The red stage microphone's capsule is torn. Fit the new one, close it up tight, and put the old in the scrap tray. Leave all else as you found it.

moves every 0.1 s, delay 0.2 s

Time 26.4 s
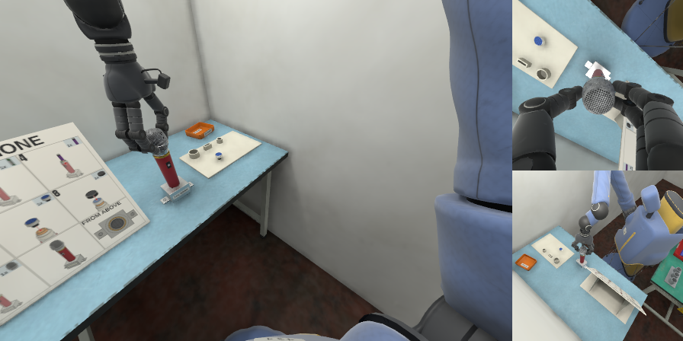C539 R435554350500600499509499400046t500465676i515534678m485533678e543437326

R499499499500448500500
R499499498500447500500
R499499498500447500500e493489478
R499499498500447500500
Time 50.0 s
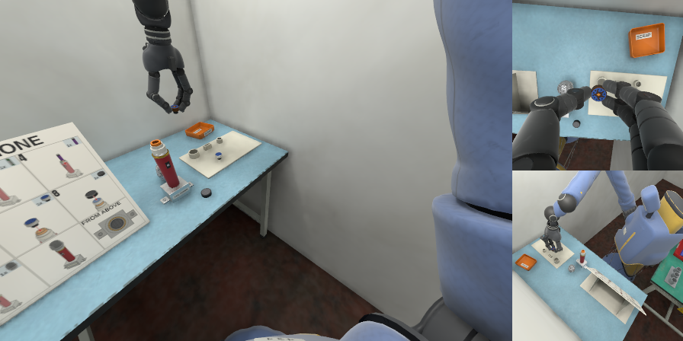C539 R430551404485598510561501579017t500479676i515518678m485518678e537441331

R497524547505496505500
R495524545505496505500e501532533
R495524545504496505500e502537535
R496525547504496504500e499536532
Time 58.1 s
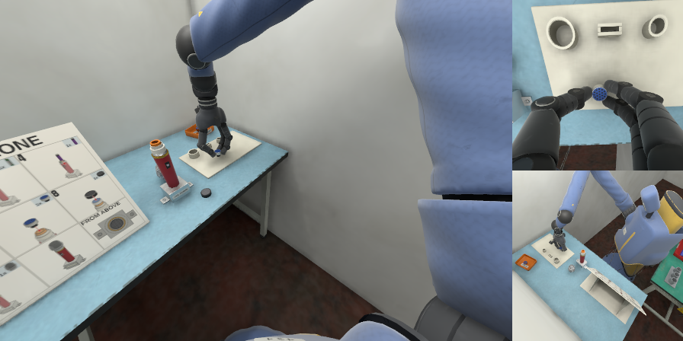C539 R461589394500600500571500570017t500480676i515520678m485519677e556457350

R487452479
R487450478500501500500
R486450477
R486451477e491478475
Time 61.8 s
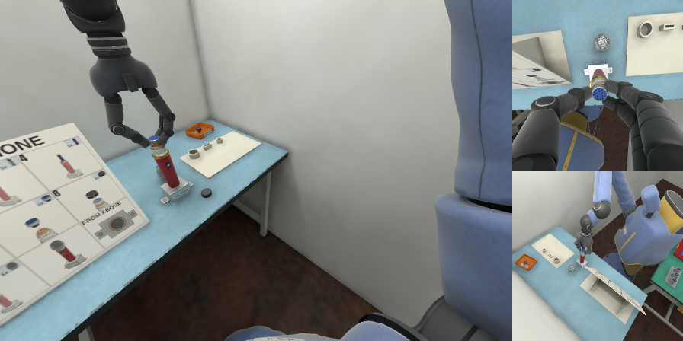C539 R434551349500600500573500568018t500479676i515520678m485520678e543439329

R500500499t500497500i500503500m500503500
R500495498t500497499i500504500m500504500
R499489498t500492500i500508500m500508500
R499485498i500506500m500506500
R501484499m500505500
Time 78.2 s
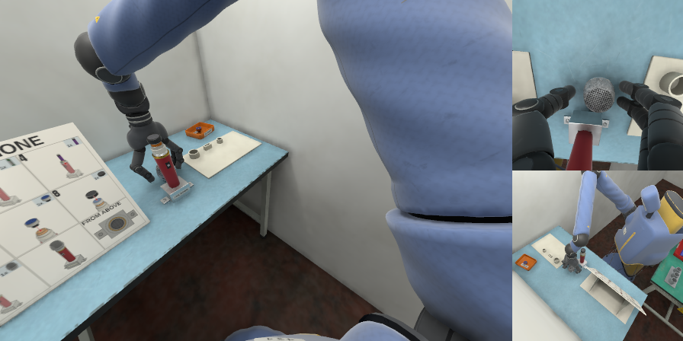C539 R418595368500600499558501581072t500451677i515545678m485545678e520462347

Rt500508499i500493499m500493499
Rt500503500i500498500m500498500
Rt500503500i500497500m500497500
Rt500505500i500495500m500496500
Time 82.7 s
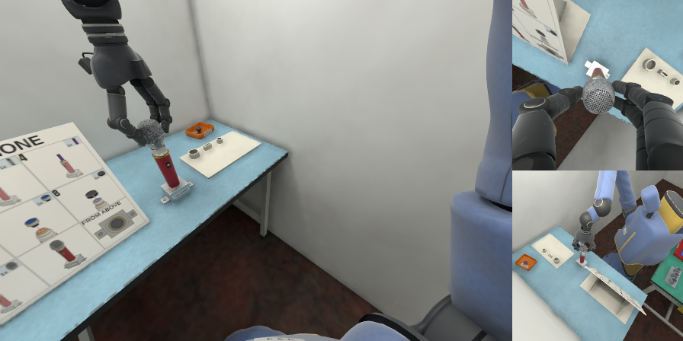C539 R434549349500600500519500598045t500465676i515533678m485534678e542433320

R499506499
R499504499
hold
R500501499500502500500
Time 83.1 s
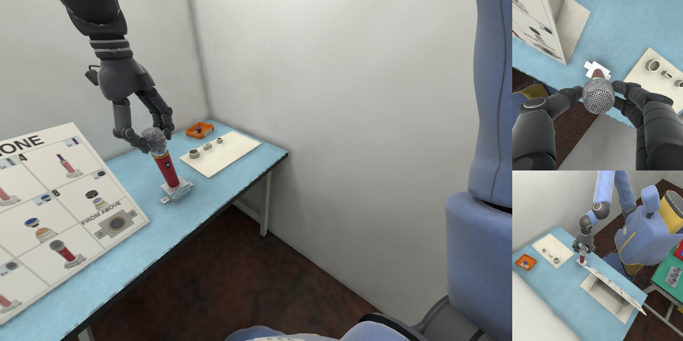C539 R434553349500600500519500598045t500465676i515533678m485534678e542434322

R500501499500512500500
R499501499500524500500
R498501499500536500500
R499501499500546500500
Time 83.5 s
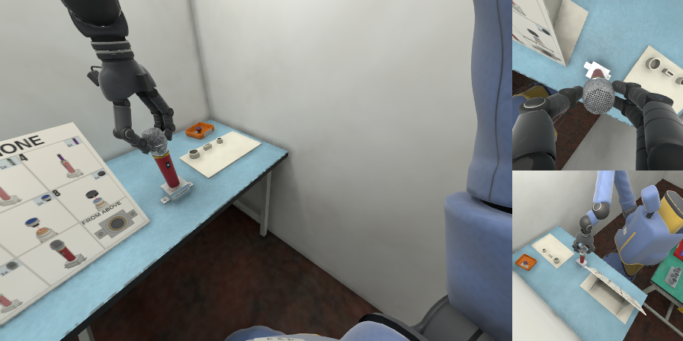C539 R434553349500600500531500595045t500465676i515533678m485534678e542436325

R499501499500551500500e501514519
R499501499500551500500
R499501499500551500500
R499501499500552500500
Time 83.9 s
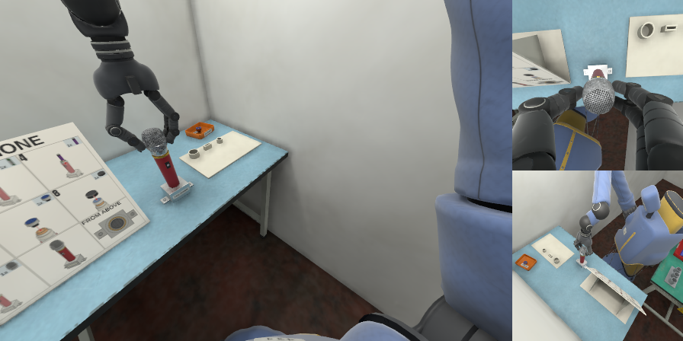C539 R434553349500600500583500555045t500465676i515533678m485534678e543441332

R499501499500552500500
R499501499500552500500e499514516
R499501499500551500500
R499501499500551500500
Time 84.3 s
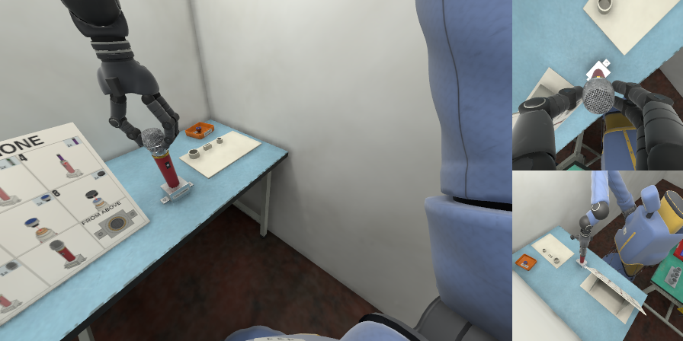C539 R434553350500600500599500483045t500465676i515533678m485534678e544447339

R500501500500551500500
R500501499500551500500e499514514
R500501499501550500500
R499501499501549500500
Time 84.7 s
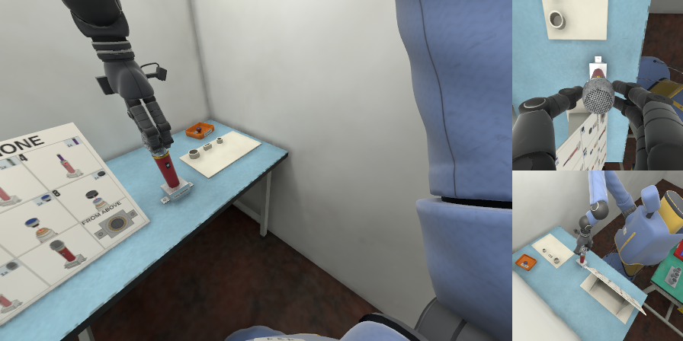C539 R434553350500600499560500420045t500465676i515533678m485534678e544453345

R500501499500549500500
R500501499500549500500e499509508
R500501499500547500500e499497497
R500501498501546500500e499498498
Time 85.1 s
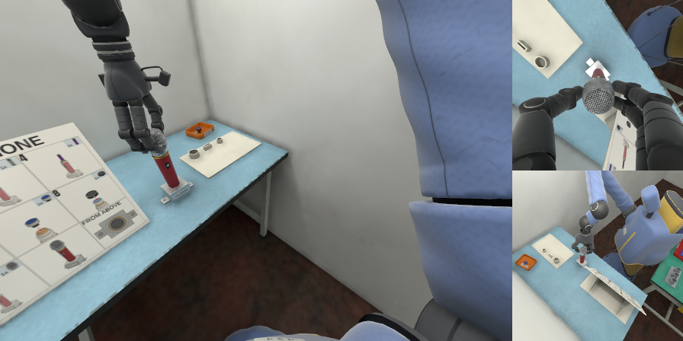C539 R434553350499600499492499400045t500465676i515533678m485534678e544458349

R500501498501545500500
R500501499500545500500e499505504
R500501500500546500500e500496497
R500501498500548500500
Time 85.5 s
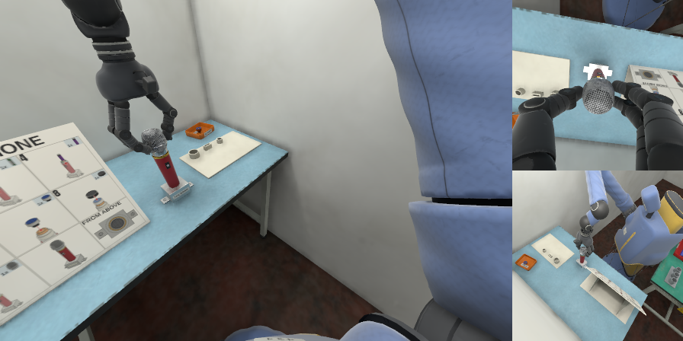C539 R434553350500600500431500427045t500465676i515533678m485534678e544457349

R499501498500548500500e499508507
R499501499500547500500e499499498
R499501499500546500500e499496496
R500501498501534500500
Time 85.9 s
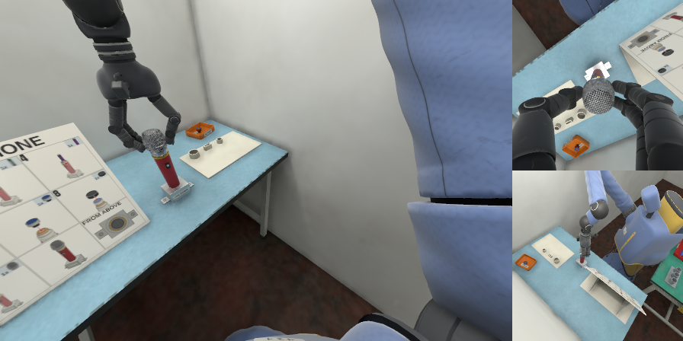C539 R434553350500600499401500489045t500465676i515533678m485534678e544457349

R500501499500515500500t500519495i500483495m500486497
hold
hold
Ri500485496
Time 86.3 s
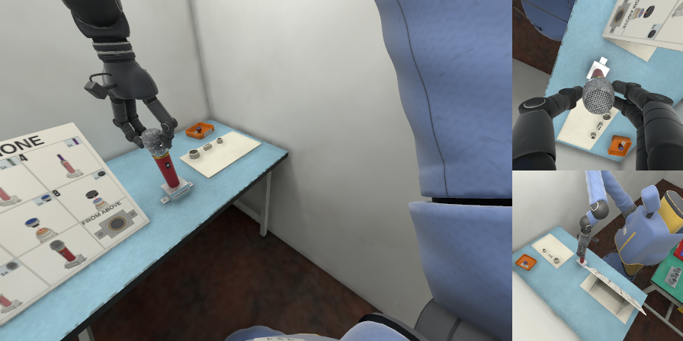C539 R434553349500600499404500527045t500465676i515533678m485534678e544457349

Rt500509498i500493498m500493499e498497497
R499501499t500499500i500500501m500500501e499493493
Rt500498500i500501500m500502500e499490491
R499501499501498500500t500498500i500503500m500503500
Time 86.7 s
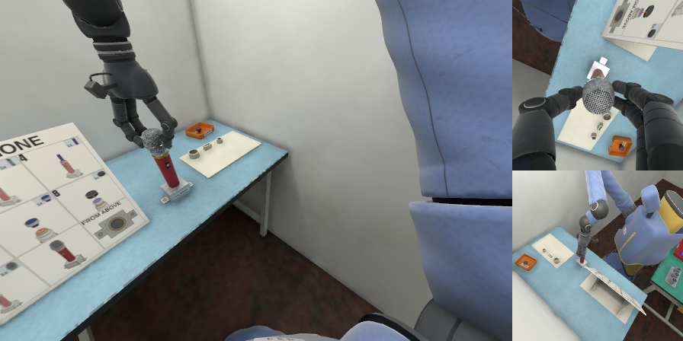C539 R434553349500600499404500527047t500464676i515534678m485534678e544455347

R499501499500488500500t500497500i500504500m500504500
R500500499500476500500t500493500i500509500m500508500
R500498499500463500500t500493500i500507500
R500498499500454500500
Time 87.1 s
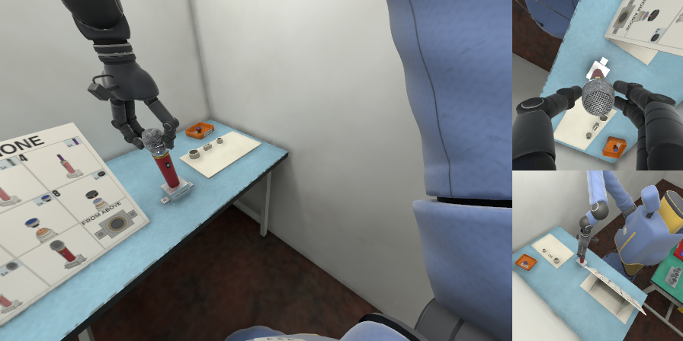C539 R434554349500600500400500510055t500460676i515538678m485538678e544453345

R499499500500451499500m500502500
R498500500500450499500e497488487
R498499499500449500500
R499499499500449500500e500487486
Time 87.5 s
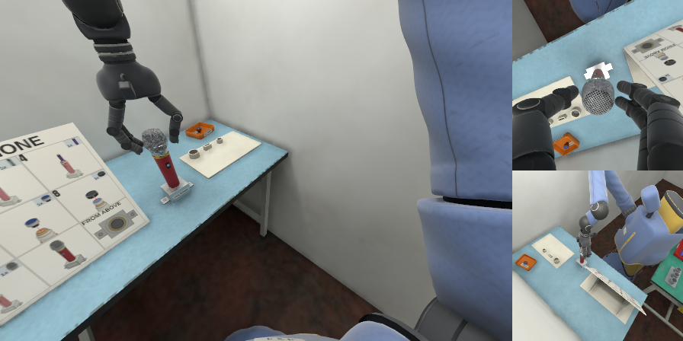C539 R434554350500600500418500442065t500455676i515543678m485543678e544449341

R499499499500450500500
R499499499500449500500e498487484
R499499499500449500500
R499499499500450500500
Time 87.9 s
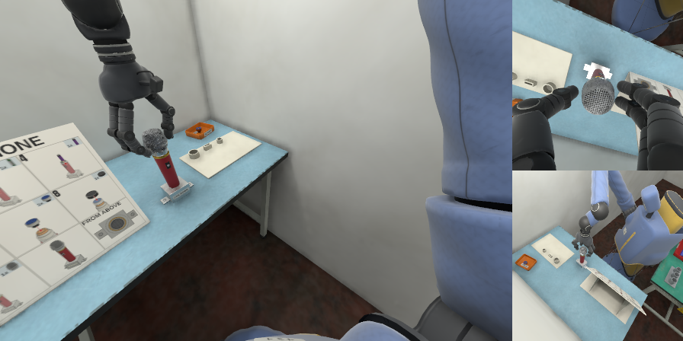C539 R434554350500600500481500402065t500455676i515543678m485543678e543443334

R498499499500450500500e497488483
R498499499500450500500
R498498498500450500500
R499499498500449500500e496487481
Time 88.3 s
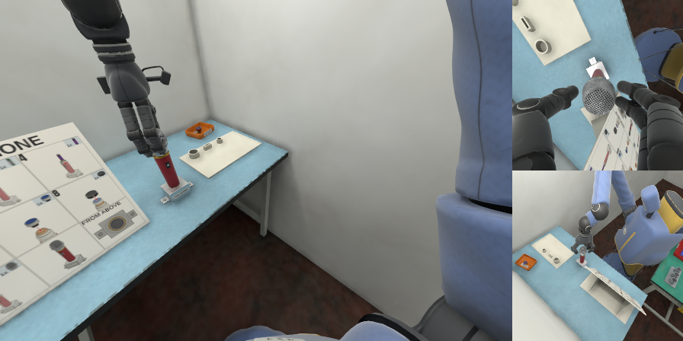C539 R434554350500600500553500415065t500455676i515543678m485543678e542437326

R499499499500447500500
R499498499500447500500
R499499498500447500500e495489480
R500500498500447500500
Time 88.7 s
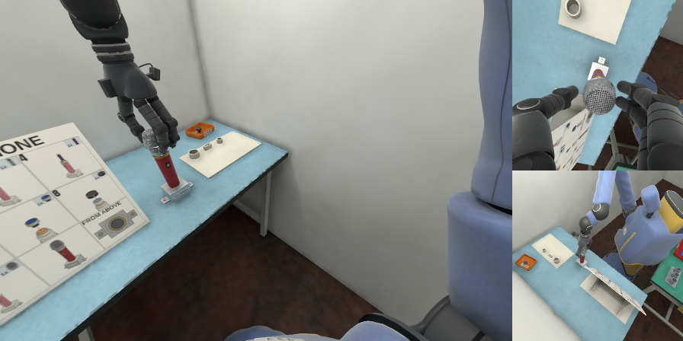C539 R434553350501600500597499477065t500455676i515543678m485543678e539431317

R500499498500447500500e493489478
R499499499499448500500
R499499498499448500500
R500499499500447500500e491491477
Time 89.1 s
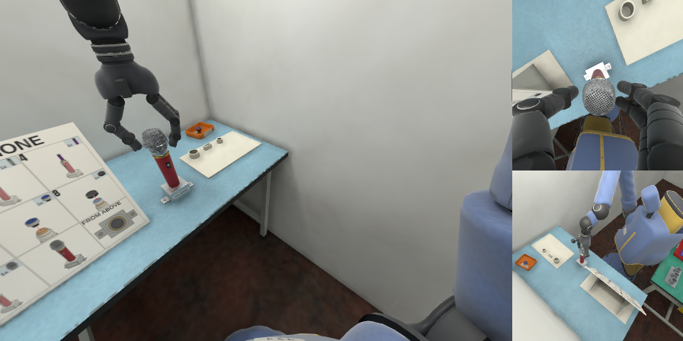C539 R434554350501600500585500553065t500455676i515543678m485543678e536427307

R500499499500447500500
R500498498500455500500
R500499499500476500500
R500500500500493500500
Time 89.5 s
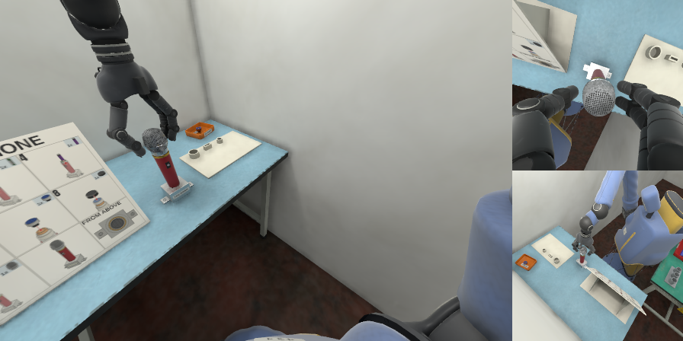C539 R434553349500600500526500597065t500455676i515543678m485543678e532423298

R499500500
R499499499
hold
hold
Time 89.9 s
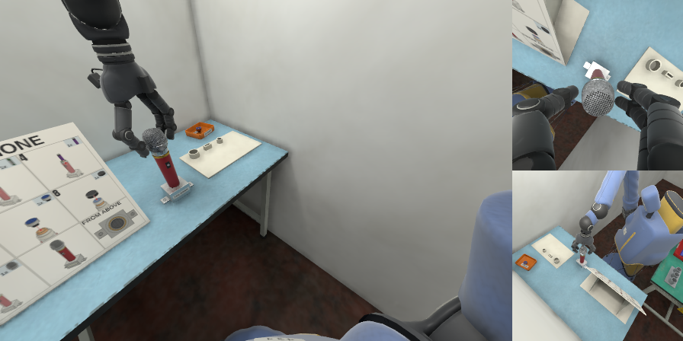C539 R434554349500600500520500598065t500455676i515543678m485543678e532423297

R499499498
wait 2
R500497498t500502500i500498500m500498500
R500495498t500504500i500495500m500495500e504501506
R499496499500501500500e504502507
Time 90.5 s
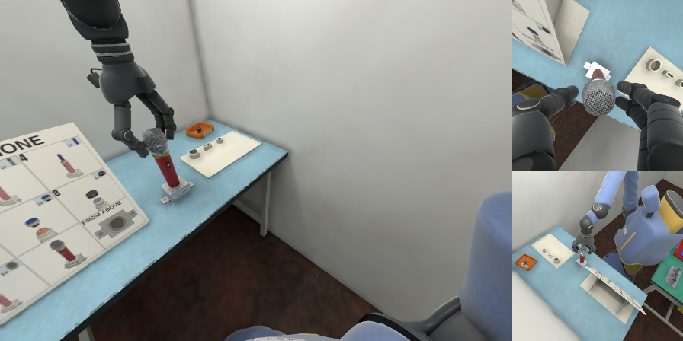C539 R434553349500600500520500598065t500455676i515543678m485543678e532422297

Rt500504500i500495500m500495500
Rt500504500i500495500m500495500
Rt500504500i500495500m500495500
Rt500504500i500495500m500495500
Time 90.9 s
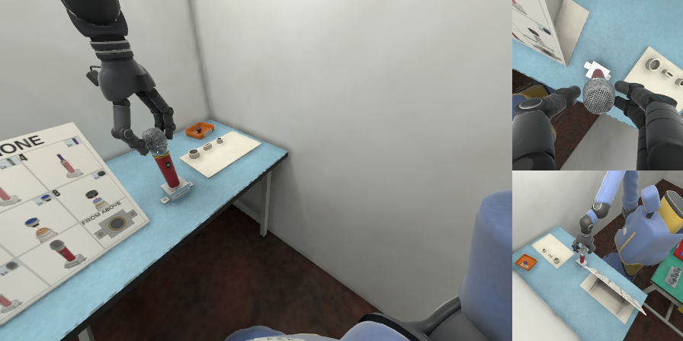C539 R434553349500600500521500598055t500460676i515537678m485537678e533423298

R499499499500503500500t500504500i500495500m500495500
R499499499500512500500t500499500i500495500m500500499
R499499499500524500500t500504499i500497499m500496499
R499499499500538500500t500514496i500490497m500489497
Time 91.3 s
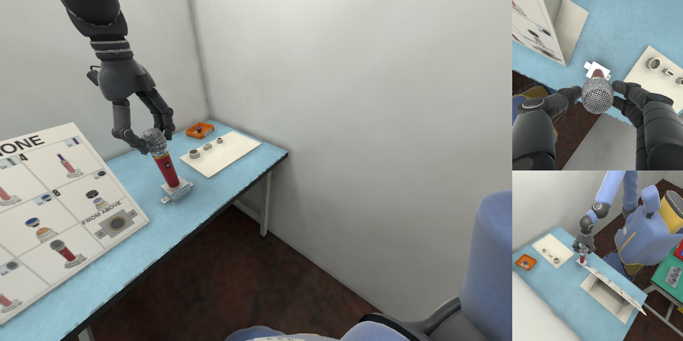C539 R434552349500600500528500596049t500462676i515533678m485534678e534423299

R499499499501548500500t500524493i500485495m500482495
R499499499501552500500t500526492i500483495m500480495e507509523
R499499499500553500500i500483495m500480495
R499499499500553500500i500482495m500479495
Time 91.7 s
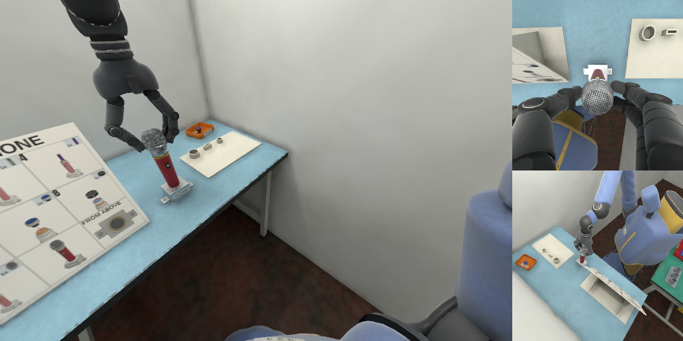C539 R434553349500600500581500559045t500465676i515531677m485533678e538427308

R499499499501552500500e505512522
R499499499501552500500
R499499499500553500500e504513521
R499499499500553500500
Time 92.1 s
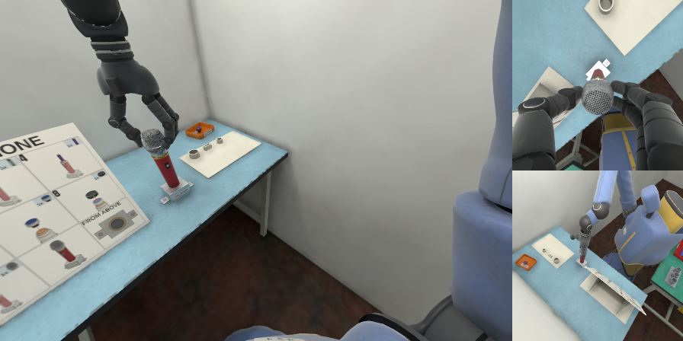C539 R434553349500600500599500484045t500465676i515531677m485533678e541432318

R499499499500553500500
R500499499500552500500e503514521
R500499499500551500500
R499499499501551499500
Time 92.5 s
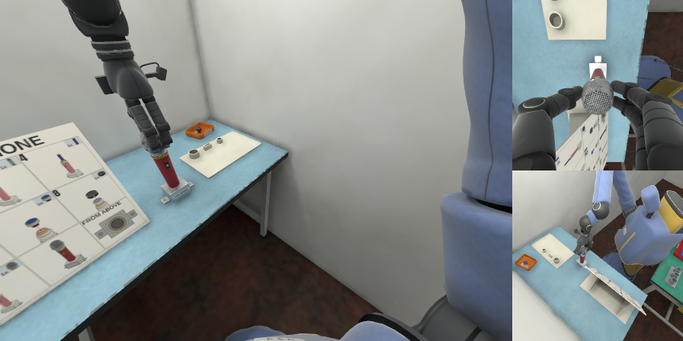C539 R434553350499600499559500419045t500465676i515531677m485533678e543438327

R499499499500551499500e500514518
R500499499500550500500
R501499499500550500500
R500499498500550500500e500514515
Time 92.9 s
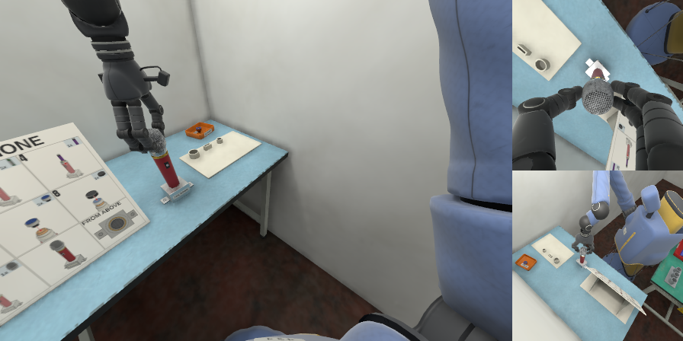C539 R434553350500600500487500401045t500465676i515531677m485533678e544444335

R499499498500550499500
R499499498500551499500
R499499498500551500500e500513514
R500499498500550500500
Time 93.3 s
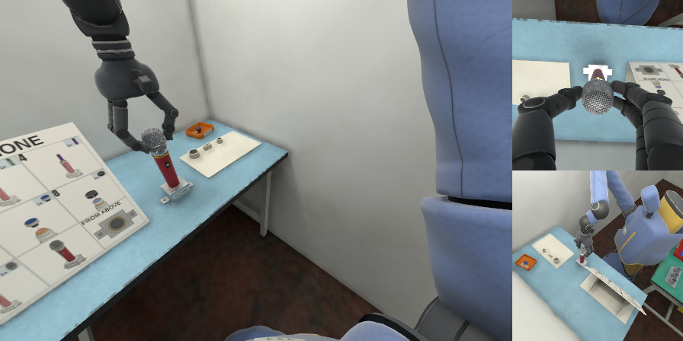C539 R434553350500600500423500437045t500465676i515531677m485533678e544449342

R500499498501550500500
R499499499500549500500e499513513
R499499499500542500500
R499499498500524500500
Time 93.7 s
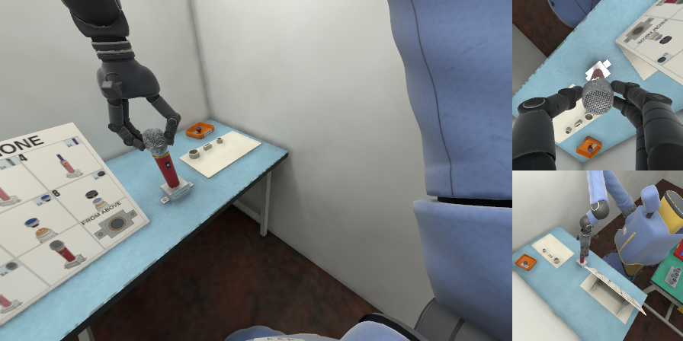C539 R434553349500600500400500506045t500465676i515531677m485533678e544455347

R500499498500508500500
hold
R499498499
Rt500521494i500485496m500482495
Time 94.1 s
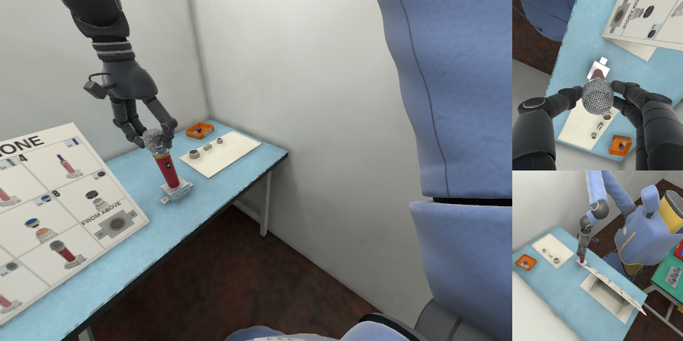C539 R435553349500600500404500527045t500465676i515531677m485533678e545456348

Rt500509498i500494498m500492498e499497497
Rt500499500i500501500m500501500e499493493
Rt500498500i500502500m500502500e499492492
R500499499500499500500t500497500i500503500m500503500
R499499499500489500500t500497500i500504500m500504500
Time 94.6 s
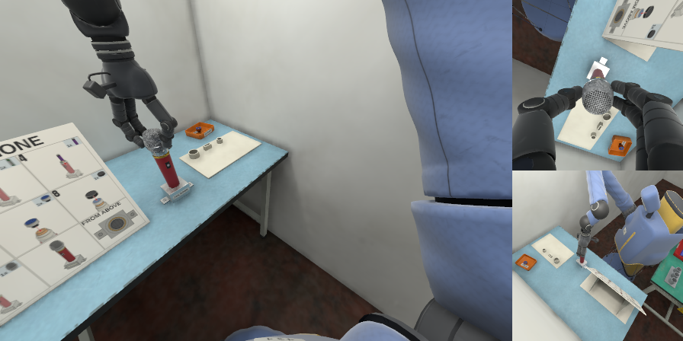C539 R434553349500600500404500527048t500463676i515532678m485535678e544453346

R499500500500477500500t500492500i500510500m500509500
R499499499500465500500t500495500m500507500
R500499499500456500500
R499499499500452499500t500499501m500501500e499489488
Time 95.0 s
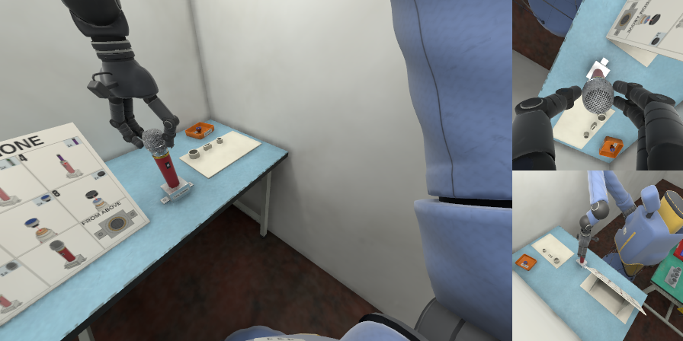C539 R434553349500600500400500504059t500458676i515539678m485541678e545452344

R499499499500451499500
R499499499500450500500e499487486
R499499500500449500500
R499499499500449500500
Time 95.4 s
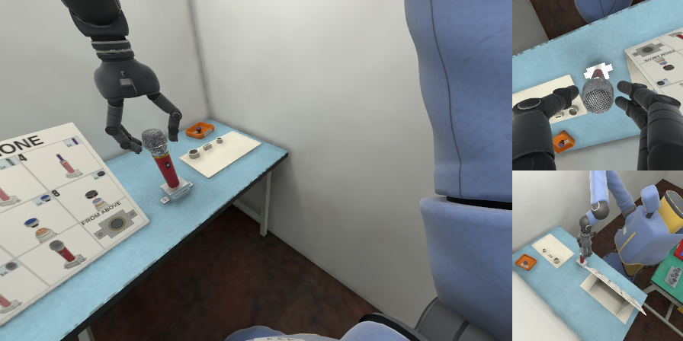C539 R434553349500600500422500437065t500456677i515543678m485543678e544446338

R498499499500449500500e498488485
R498499499500449500500
R499499499500450500500e497487482
R499499499500450500500
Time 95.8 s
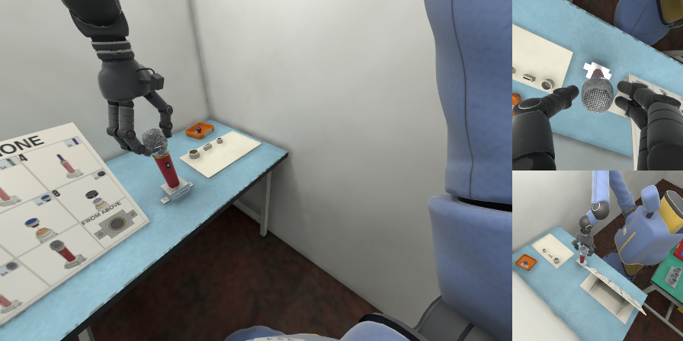C539 R434553350500600500487500401065t500455677i515543678m485543678e543441331

R499498499500449500500
R499499498500449500500e496488482
R498499498500449500500
R499499499500448500500
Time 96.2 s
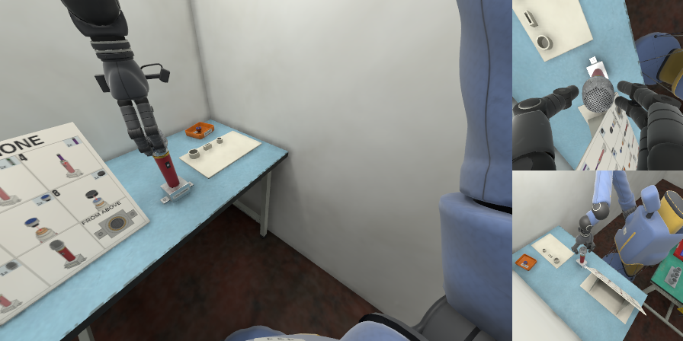C539 R434553350500600500559499419065t500455677i515543678m485543678e541435323

R499499499500447500500e495488480
R499499498500447500500
R499499498500447500500e493488478
R500499499500447500500
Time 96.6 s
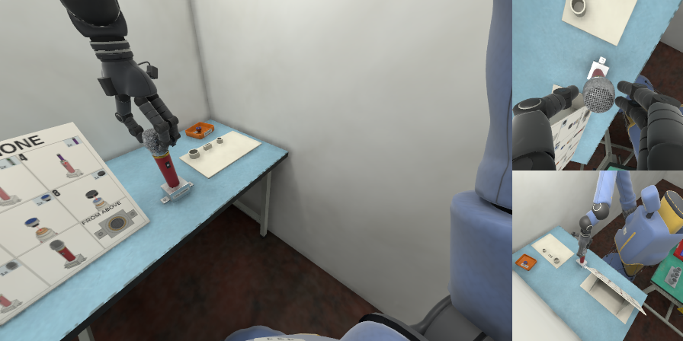C539 R434553349500600500599500484065t500455677i515543678m485543678e539429313

R500499499500447500500
R500499498499447500500e491491478
R499499498499447500500
R499498499500447500500
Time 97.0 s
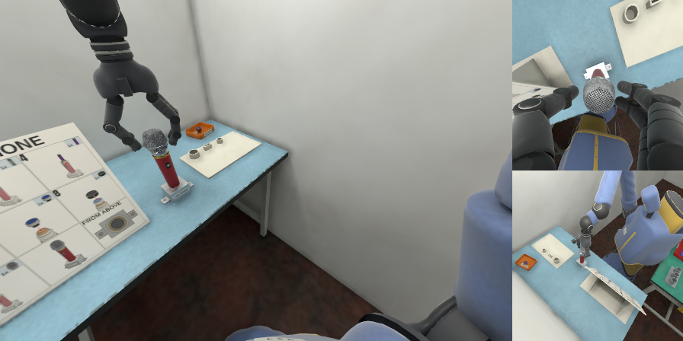C539 R434553349500600500580500560065t500455677i515543678m485543678e535425303

R500499499500451500500
R500499499500470500500
R500499499500489500500
hold
